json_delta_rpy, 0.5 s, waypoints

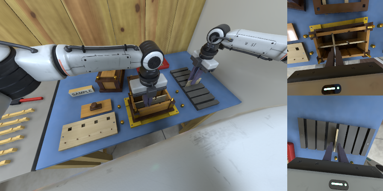R 440 -438 917, 0 0 -100, -100 3 0, 20. L 361 -118 934, 0 0 -100, -2 -100 0, 5. Base. Head -19 54. Camera 139 -24 1340, 56 -19 -81, -32 -95 0

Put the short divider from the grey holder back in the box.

{"right": {"position": {"x": 0.1, "y": -0.2, "z": -0.1}, "rotation": {"roll": 0.0, "pitch": -0.2, "yaw": 0.3}, "grip": 0.00}, "left": {"position": {"x": 0.1, "y": -0.1, "z": -1.1}, "rotation": {"roll": 0.0, "pitch": -0.3, "yaw": -0.4}, "grip": 0.00}, "base": {"forward": -0.6, "left": 0.0, "turn_left": 0.0}}
